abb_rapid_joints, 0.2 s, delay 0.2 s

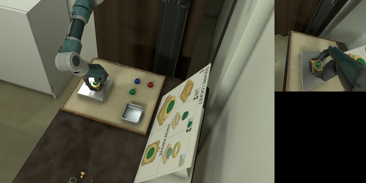R joints 62 14 -79 31 97 -96 -138, 548 -125 58, 0 -1 -100, -88 47 0, 40, tips 14 19 124, 24 75 126, 6 74 125, -10 43 56, -22 41 51. Torso joints 774. Base. Camera 1157 338 901, -59 -25 -77, -44 90 4
MoveAbsJ [61.7,13.8,-79.0,30.5,97.2,-95.6,-137.8], vmax, fine, tool0;
g_MoveTo 39.9;
Set_thumb [14.2,19.3,124.1];
Set_index [24.3,74.7,125.6];
Set_middle [6.0,73.9,125.0];
Set_ring [-10.0,42.9,55.8];
Set_little [-21.7,41.4,51.0];
Set_torso [774.2];
Set_base [0.0,0.0,0.0];

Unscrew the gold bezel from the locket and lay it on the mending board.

MoveAbsJ [58.1,25.3,-75.8,46.8,104.5,-81.6,-111.2], vmax, fine, tool0;
g_MoveTo 50.7;
Set_thumb [14.7,14.2,124.2];
Set_index [24.3,80.7,125.7];
Set_middle [6.0,79.3,125.2];
Set_ring [-9.9,41.1,61.5];
Set_little [-21.3,39.8,55.8];
Set_base [-0.1,0.0,0.0];
